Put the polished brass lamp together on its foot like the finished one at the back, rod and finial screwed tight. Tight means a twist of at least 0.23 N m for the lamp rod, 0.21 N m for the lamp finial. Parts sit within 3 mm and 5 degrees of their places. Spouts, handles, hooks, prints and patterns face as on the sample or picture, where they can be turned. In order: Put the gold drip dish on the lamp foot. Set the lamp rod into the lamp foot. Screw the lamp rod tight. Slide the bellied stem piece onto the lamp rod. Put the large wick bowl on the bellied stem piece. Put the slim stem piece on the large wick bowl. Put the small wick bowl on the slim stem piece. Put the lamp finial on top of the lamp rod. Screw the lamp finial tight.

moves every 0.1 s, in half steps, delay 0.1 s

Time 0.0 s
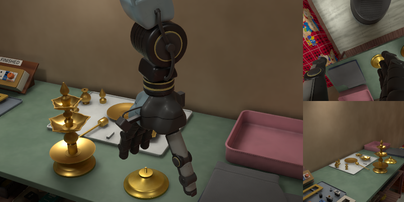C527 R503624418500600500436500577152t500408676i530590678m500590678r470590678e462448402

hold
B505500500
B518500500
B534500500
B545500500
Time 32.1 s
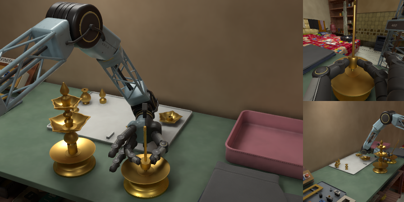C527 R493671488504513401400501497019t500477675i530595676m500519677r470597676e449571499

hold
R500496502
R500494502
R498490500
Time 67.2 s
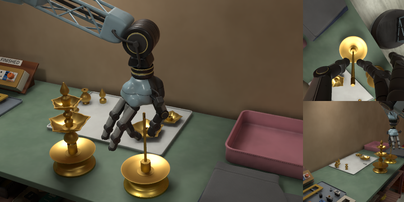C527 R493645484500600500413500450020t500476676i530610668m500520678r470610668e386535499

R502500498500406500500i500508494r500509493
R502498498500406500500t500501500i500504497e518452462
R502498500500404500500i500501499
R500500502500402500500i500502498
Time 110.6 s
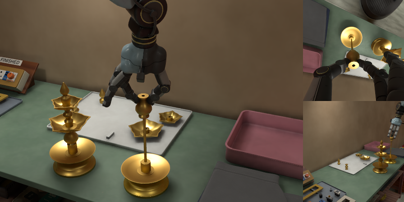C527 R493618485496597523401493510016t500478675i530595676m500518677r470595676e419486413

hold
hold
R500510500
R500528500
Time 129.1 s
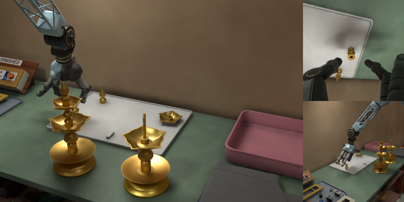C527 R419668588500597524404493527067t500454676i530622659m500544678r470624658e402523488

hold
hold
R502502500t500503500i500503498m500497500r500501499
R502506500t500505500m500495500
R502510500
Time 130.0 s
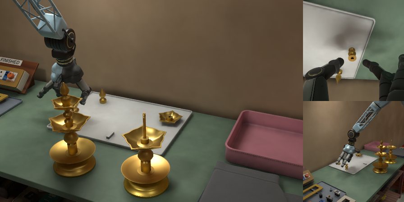C527 R420671588501597525404494527053t500460676i530625657m500536678r470623659e402524489

R502518500t500505500m500496500
R502518500t500505500m500496500
R502516502t500505500m500496500
R502516500t500505500m500496500
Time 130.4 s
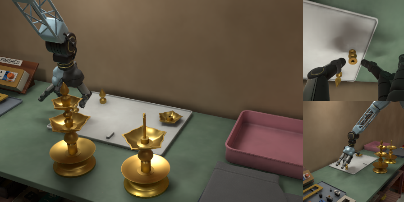C527 R421675588501597525404494527043t500466676i530625657m500532678r470623659e403526491

R502516500t500505500m500496500
R502516500t500505500m500496500
R500512500t500505500m500496500
R500506498t500505500m500496500
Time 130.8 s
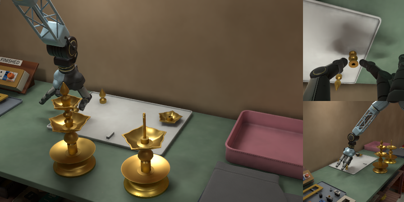C527 R421678589501597525404494527033t500471676i530625657m500527678r470623659e404528492

R500502498t500505500m500496500
Rt500505500m500496500
Rt500505500m500496500
R500500500t500505500m500496500
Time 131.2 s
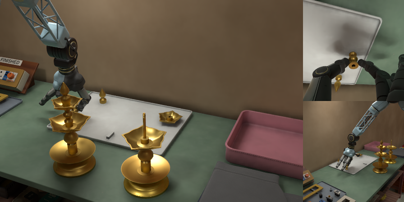C527 R421679588501597525404494527022t500477676i530625657m500522678r470623659e404528493

Rt500499500m500496500
Rt500499500m500496500
Rt500503499i500499501m500496499
Rt500510497i500494505m500489496r500499501
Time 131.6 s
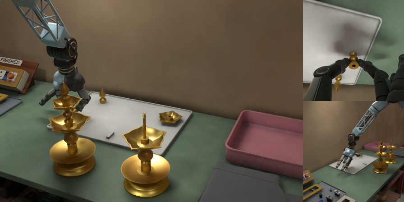C527 R421679588501597525404494527018t500478676i530625657m500519678r470623659e404529493

Rt500515494i500493506m500482492r500495504
Rt500515494i500492506m500481491r500491507
Rt500514495i500492506m500480492r500491507
R500496500i500492506r500492506
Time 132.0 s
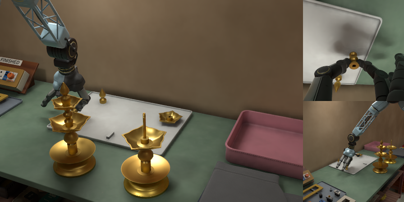C527 R421679588501597525404494527013t500481675i530617663m500518677r470616664e404529493

R500484500i500492505r500492505e490490495
R502466496i500492505r500493505
R510448483t500512495i500492505m500479491r500494504
R521434468500498500500i500492505r500495503
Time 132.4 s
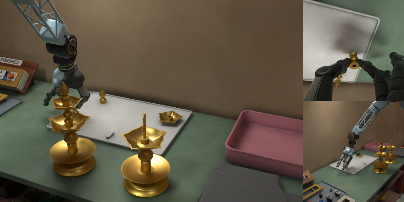C527 R421673587501597525404494527013t500482675i530606670m500518677r470607671e403525490

R535426451i500492505r500499500
R544422438i500493504r500499500
R549424430r500498501
R551426427i500498501r500496502
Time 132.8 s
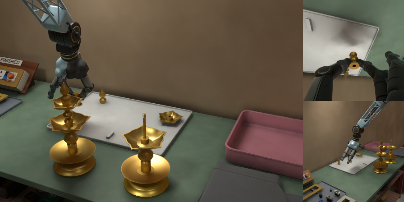C527 R430658576500597526404494526013t500482675i530598676m500518677r470603672e407512477

R551430425e511446427
R553432425i500499500r500497502
R553434425498498500500r500497501
R556436423
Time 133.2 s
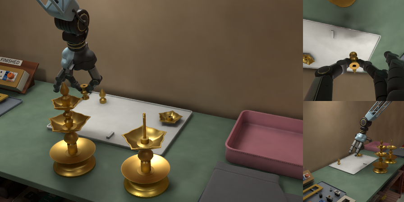C527 R439646563500597526404494526013t500482675i530596676m500518677r470600674e409504465

R556436421i500498500
R554438421r500497501
R556440421
R558442421
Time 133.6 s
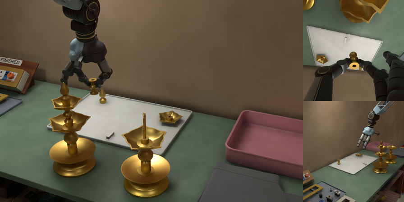C527 R450633547500597526403494525013t500482675i530594676m500518677r470596675e412495449

R558444419500498500500
R560446417e488476437
R560452415
R560456415
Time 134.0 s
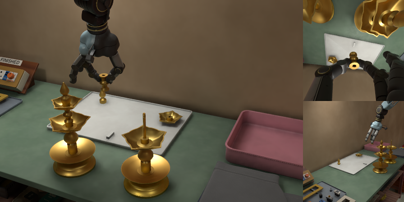C527 R462622530500597526403494524013t500482675i530594676m500518677r470595676e411489434

R563462414
R565466410498500500500
R565474410
R565482410
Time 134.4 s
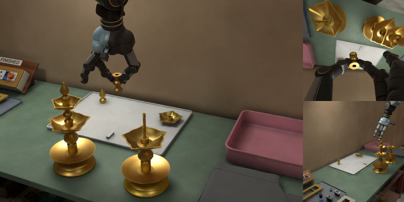C527 R475615512500597526403494524013t500482675i530594676m500518677r470595676e409486423

R565494408
R563504410
R556512421
R546516436500498500500
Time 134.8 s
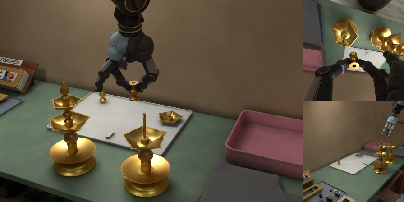C527 R489614492500597526403494524013t500482675i530594676m500518677r470595676e411485416

R532514457
R521510472
R509504487498500498500
hold
